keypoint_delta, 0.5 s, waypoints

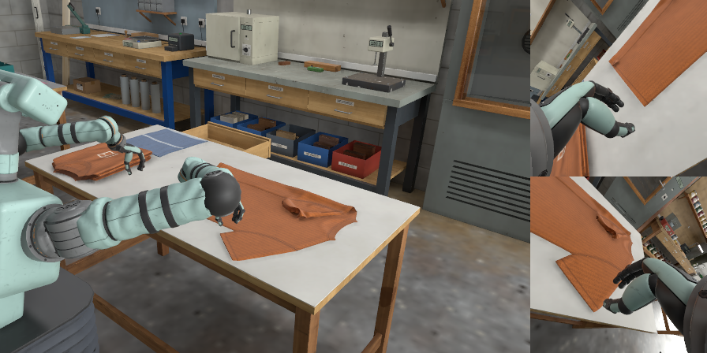R -89 655 1166, 2 100 1, 86 -2 52, 32, tips 13 18 104, 18 62 105, 3 62 105. L -447 654 1516, 1 100 1, -59 2 -80, 33, tips 13 -16 105, 17 -62 105, 4 -62 105. Base. Camera 1575, 1 40 92, 100 -3 0

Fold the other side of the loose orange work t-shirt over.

R512551521506500512505498490t500505500i500497500m500498500 L570550536504500503492502491t500493500i500504500m500503500 B500500500
